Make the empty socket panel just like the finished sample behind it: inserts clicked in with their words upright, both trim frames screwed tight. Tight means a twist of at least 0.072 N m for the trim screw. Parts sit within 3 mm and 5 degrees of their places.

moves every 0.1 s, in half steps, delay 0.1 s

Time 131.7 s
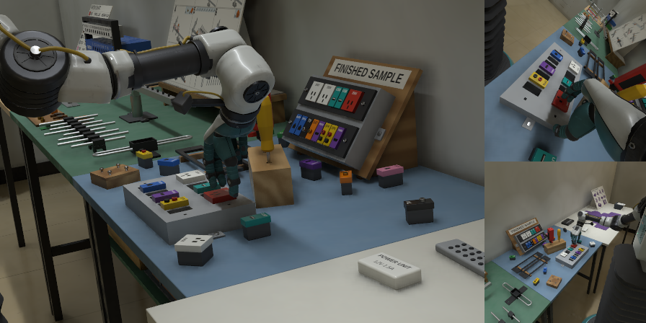C515 R486593583500600500459499591057t515511624i524584626m506584626r490540566l479539559e424533536

R470462415500450500500
R466474397500438500500
R462490390500434500500
R463506392501436502500
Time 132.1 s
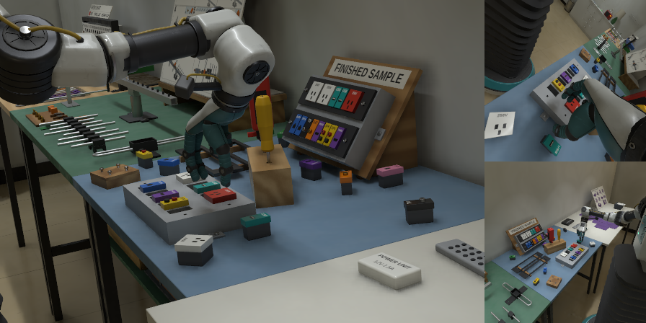C515 R480587566501600500429500571056t515511624i524583626m506583625r490540566l479539559e425526526

R465518400499440503500
R472540423498454501500
R480556451498470501500
R487556478
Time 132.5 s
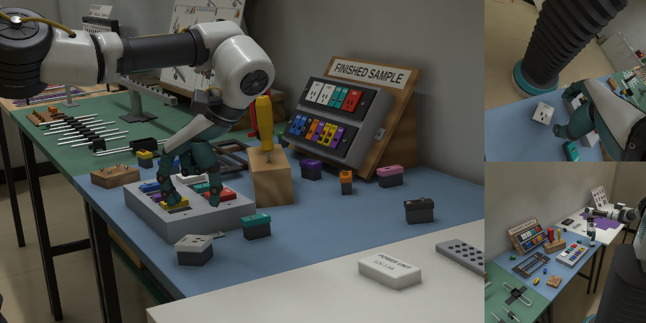C515 R475592549501600501410500543056t515511624i524583626m506583625r490540566l479539559e424526524

R494538494500494500500
R498518501
hold
hold
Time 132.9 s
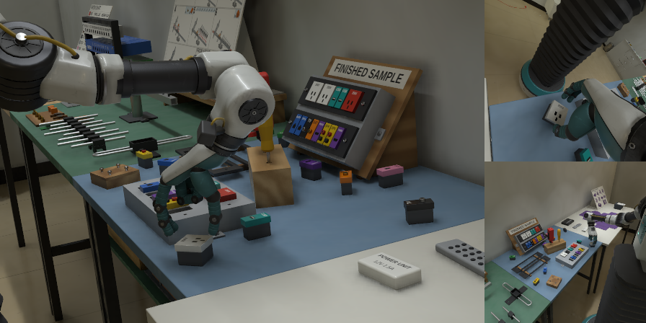C515 R474601546500600501407500537056t515511624i524583626m506583625r490540566l479539559e423531529

hold
R496504500
R497514502498500501500
R497518502
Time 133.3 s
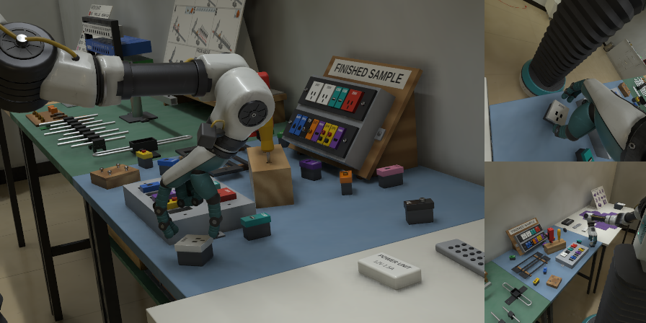C515 R474602546500600501407500537056t515511624i524583626m506583625r490540566l479539559e423531530

R498516504
R497508502
R497500502499500498500
hold
